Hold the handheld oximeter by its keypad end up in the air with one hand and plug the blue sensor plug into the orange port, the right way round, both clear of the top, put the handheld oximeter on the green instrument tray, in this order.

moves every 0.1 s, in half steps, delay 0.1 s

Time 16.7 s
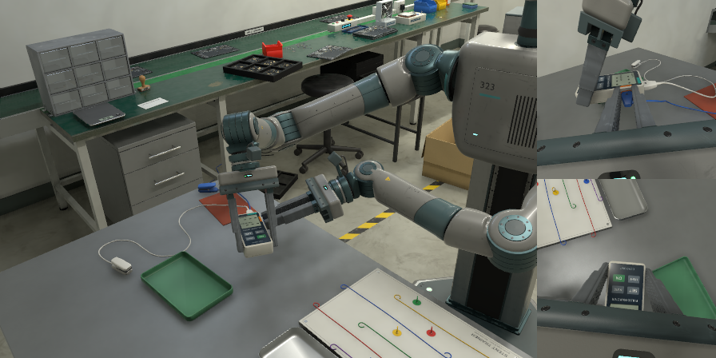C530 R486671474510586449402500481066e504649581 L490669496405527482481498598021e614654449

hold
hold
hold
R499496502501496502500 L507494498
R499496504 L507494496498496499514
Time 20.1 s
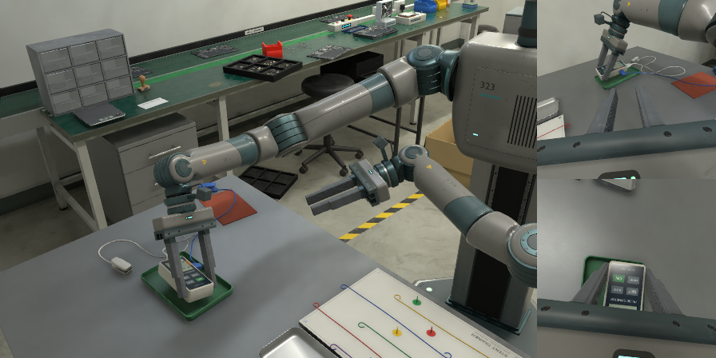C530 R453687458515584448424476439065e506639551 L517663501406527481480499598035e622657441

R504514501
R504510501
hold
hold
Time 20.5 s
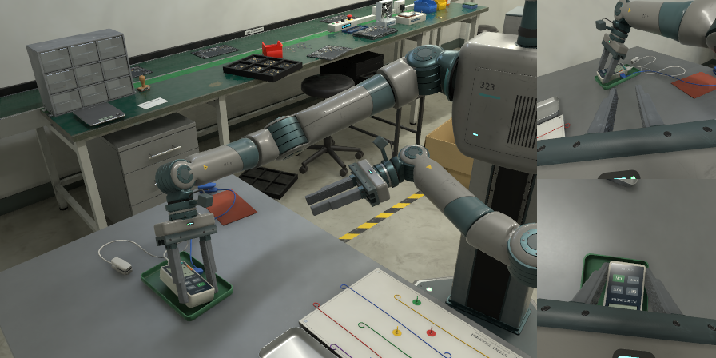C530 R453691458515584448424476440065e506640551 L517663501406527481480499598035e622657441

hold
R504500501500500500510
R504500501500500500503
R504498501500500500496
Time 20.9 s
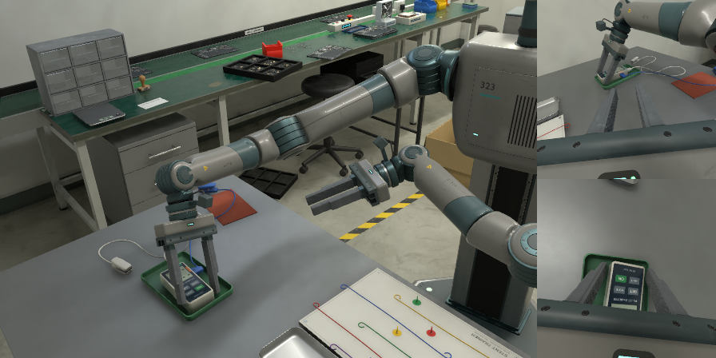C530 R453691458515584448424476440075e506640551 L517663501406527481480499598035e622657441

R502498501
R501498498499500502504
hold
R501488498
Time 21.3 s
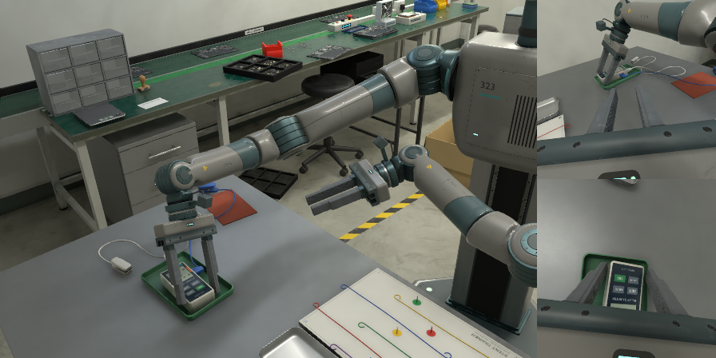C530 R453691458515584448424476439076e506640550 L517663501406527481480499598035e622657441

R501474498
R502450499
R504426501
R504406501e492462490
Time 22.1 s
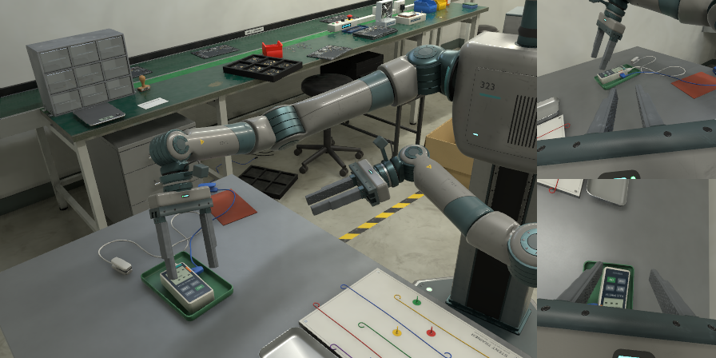C530 R452671458514584447424475440090e504632551 L517663501406527481480499598035e622657441

R504456501
L502498501
hold
hold
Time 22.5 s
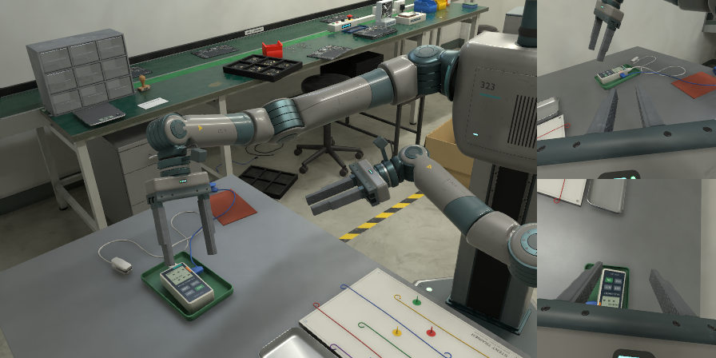C530 R452664458514584447424475440090e503627550 L517663501406527481480499598035e622657441

hold
hold
hold
hold
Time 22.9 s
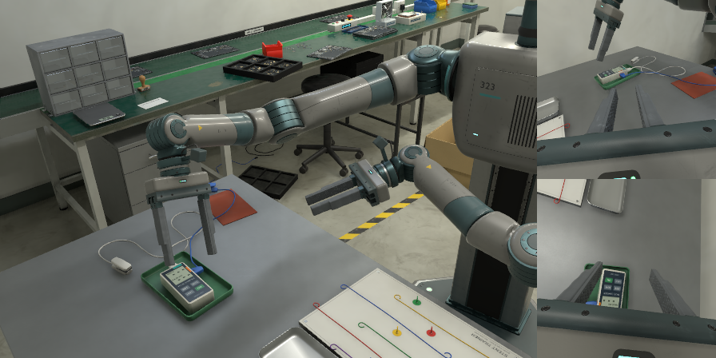C530 R452664458515584447424475440090e503627550 L517663501406527481480499598035e622657441

hold
hold
hold
hold
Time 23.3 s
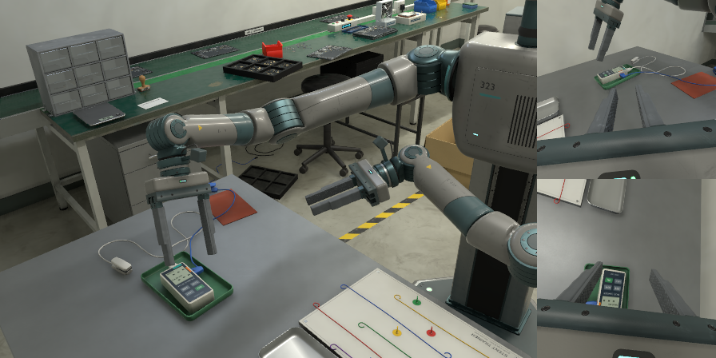C530 R452664458515584447424475440090e503627550 L517663501406527481480499598035e622657441

done
